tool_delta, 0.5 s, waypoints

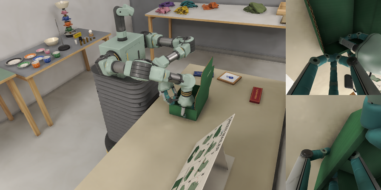R 185 854 977, 1 100 1, 51 -2 86, 3, tips 0 -16 143, 6 4 142, -4 4 141. L 107 787 1017, 30 90 -32, 93 -35 -11, 0, tips 0 6 147, 2 -2 142, -8 -3 146. Base. Camera 878, -5 58 82, 100 8 0

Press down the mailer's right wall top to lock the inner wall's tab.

R499497500489500498506t500496500i503502500m496502500 L497510486501502500540t500469479i473516476m534519470 B500500500
